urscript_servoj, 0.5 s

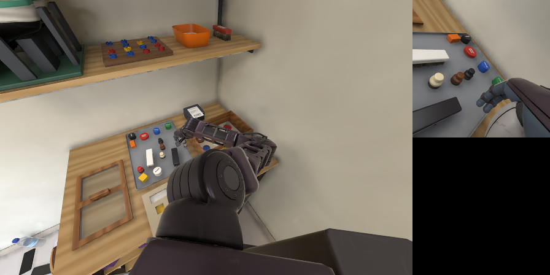R joints -48 39 47 115 39 -59 29, 243 -514 123, 0 0 -100, 78 -63 0, 53, tips 13 7 105, 20 72 106, 5 72 105, -8 34 56, -18 33 50. Torso joints 826. Base. Head -83 49. Camera 58 -81 684, 8 -65 -75, -99 -12 0
servoj([-0.8318, 0.6729, 0.8137, 2.0037, 0.6760, -1.0281, 0.5014])
rq_move(87)
set_thumb([0.013, 0.007, 0.105])
set_index([0.020, 0.072, 0.106])
set_middle([0.005, 0.072, 0.105])
set_ring([-0.008, 0.034, 0.056])
set_little([-0.018, 0.033, 0.050])
set_torso([0.826])
set_base([0.000, 0.000, 0.0000])
set_head([-1.4485, 0.8494])

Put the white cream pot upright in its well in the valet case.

servoj([-0.7329, 0.8051, 0.5532, 2.0072, 0.7496, -0.9059, 0.3326])
rq_move(89)
set_index([0.020, 0.073, 0.106])
set_little([-0.018, 0.033, 0.051])
set_base([0.000, 0.000, -0.0002])
